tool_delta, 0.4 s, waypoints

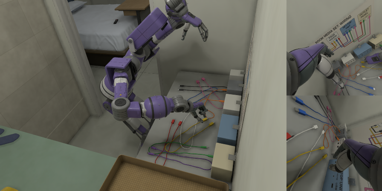R 205 920 890, 46 85 -26, 54 -4 84, 14, tips 15 26 124, 15 68 125, 6 44 75, -10 40 66. L 193 533 1106, 0 100 0, -92 0 38, 96, tips 15 12 123, 21 -106 124, 4 -106 125, -13 -107 122. Base. Camera 1015, -9 62 78, 99 15 0

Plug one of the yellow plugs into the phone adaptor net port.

R517529507470487459501t500500500i500500500m500500500r500500500 L500500500
